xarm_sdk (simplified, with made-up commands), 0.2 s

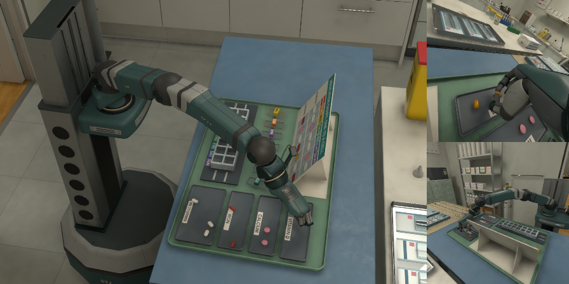R 753 -406 30, 18 14 -97, 66 -75 2, 0, tips 18 34 106, 19 56 108, 6 44 66. Base. Camera 780 -1377 1275, -19 69 -70, 97 23 -3
arm.set_servo_cartesian([752.7, -406.1, 30.1, 179.1, -13.1, 41.5])
arm.set_gripper_position(4)
arm.move_thumb(17.9, 34.2, 106.0)
arm.move_index(19.1, 55.8, 107.8)
arm.move_middle(6.5, 43.7, 65.8)
base.move(0.0, 0.0, 0.0)

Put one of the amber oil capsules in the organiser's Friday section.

arm.set_servo_cartesian([752.0, -405.6, 33.1, 179.1, -13.1, 41.5])
arm.set_gripper_position(0)
arm.move_thumb(17.8, 35.5, 104.6)
arm.move_index(19.2, 52.6, 106.0)
arm.move_middle(6.4, 43.7, 65.6)
base.move(0.1, 0.0, 0.0)
